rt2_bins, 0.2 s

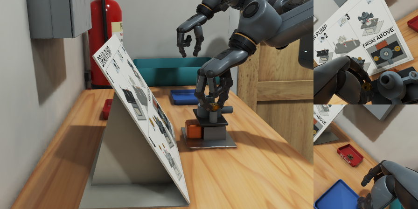R 508 -189 172, -1 0 -100, 100 0 -1, 14, tips 17 26 124, 25 67 125, 6 44 75, -13 40 66. L 571 252 108, 0 0 -100, -99 -16 0, 17, tips 17 -30 123, 25 -63 124, 6 -64 124, -13 -42 57. Camera 858 1059 341, -18 -95 -27, -98 19 -2

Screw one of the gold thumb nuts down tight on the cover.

0 128 128 128 128 128 128 219 128 128 128 128 128 128 128 128 128 128 128 128 127 128 128 128 128 60 249 128 128 128 128 128 128 128 128 128 128 128 128
